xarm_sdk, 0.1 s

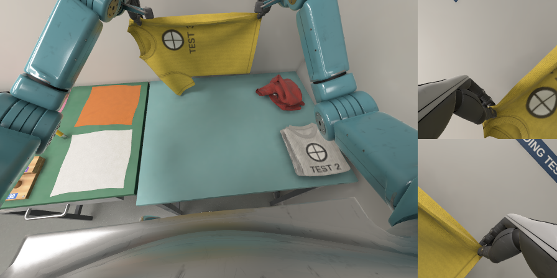R 713 -235 341, 50 0 -87, 87 0 50, 0, tips 16 37 125, 21 51 126, 5 49 125. L 714 150 340, 50 0 -87, -87 0 -50, 0, tips 14 -36 125, 21 -50 125, 4 -48 125. Base. Head -6 60. Camera 124 -7 578, 50 -5 -87, -10 -99 0
right.set_servo_cartesian([712.9, -234.7, 341.0, 150.1, -0.4, 89.9])
right.set_gripper_position(0)
right.move_thumb(16.1, 36.6, 124.6)
right.move_index(21.2, 51.5, 126.0)
right.move_middle(4.8, 48.9, 124.7)
left.set_servo_cartesian([714.4, 149.8, 340.2, -150.1, 0.2, -90.2])
left.set_gripper_position(0)
left.move_thumb(14.3, -35.8, 124.8)
left.move_index(21.1, -49.7, 125.3)
left.move_middle(3.5, -47.9, 125.1)
base.move(0.0, 0.0, 0.0)
head.move(-6.0, 60.1)

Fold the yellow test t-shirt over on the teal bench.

right.set_servo_cartesian([691.8, -234.5, 329.0, 150.1, -0.3, 89.9])
right.move_thumb(20.1, 76.3, 102.3)
right.move_index(18.2, 22.9, 110.5)
right.move_middle(5.1, 37.3, 117.0)
left.set_servo_cartesian([694.3, 150.0, 328.2, -150.2, 0.2, -90.2])
left.move_thumb(20.7, -76.8, 103.0)
left.move_index(18.2, -24.0, 110.8)
left.move_middle(5.2, -35.4, 117.4)
